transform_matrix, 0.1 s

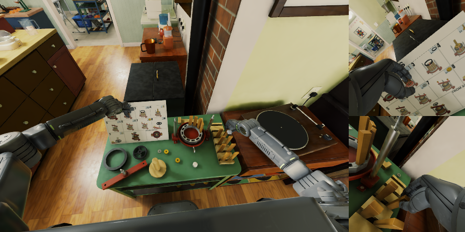R 511 -381 117, -1 0 -100, 100 -5 -1, 8, tips 13 26 105, 20 46 106, 5 47 106, -8 34 56, -17 33 50. L 612 208 227, 1 -5 -100, -100 -6 -1, 20, tips 12 -23 105, 20 -55 106, 5 -56 105, -8 -33 56, -18 -33 50. Base. Head -6 52. Camera 129 -8 788, 62 -6 -78, -10 -99 0
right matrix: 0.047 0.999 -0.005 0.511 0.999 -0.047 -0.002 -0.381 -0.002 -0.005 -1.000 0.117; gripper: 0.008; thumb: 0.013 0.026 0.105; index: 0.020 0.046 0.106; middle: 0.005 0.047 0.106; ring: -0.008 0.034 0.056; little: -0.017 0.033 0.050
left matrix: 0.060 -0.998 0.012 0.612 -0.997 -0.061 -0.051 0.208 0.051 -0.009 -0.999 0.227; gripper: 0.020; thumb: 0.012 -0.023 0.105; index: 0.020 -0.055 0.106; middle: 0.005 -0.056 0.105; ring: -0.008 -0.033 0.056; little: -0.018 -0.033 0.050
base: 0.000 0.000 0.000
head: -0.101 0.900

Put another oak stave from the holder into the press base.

right matrix: 0.038 0.999 -0.002 0.511 0.999 -0.038 -0.006 -0.382 -0.006 -0.002 -1.000 0.146; gripper: 0.000; thumb: 0.014 0.040 0.100; index: 0.019 0.040 0.103; middle: 0.005 0.043 0.103; ring: -0.008 0.034 0.053; little: -0.017 0.033 0.049
left thumb: 0.013 -0.023 0.105; index: 0.020 -0.054 0.106; little: -0.017 -0.033 0.050
